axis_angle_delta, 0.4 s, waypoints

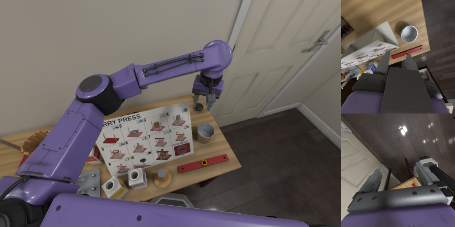R 450 -671 353, 0 0 -100, -100 6 0, 94. L 483 -86 294, -1 1 -100, -23 -97 -1, 45. Base. Head 6 54. Camera 123 6 722, 58 6 -81, 10 -100 0

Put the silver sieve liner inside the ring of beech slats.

right position: 0.0 0.1 0.0; rotation: 0.72 0.68 0.15 0.1
left position: 0.9 -6.0 -17.0; rotation: -0.04 -0.04 -1.00 13.0
base: 0.0 0.0 0.0
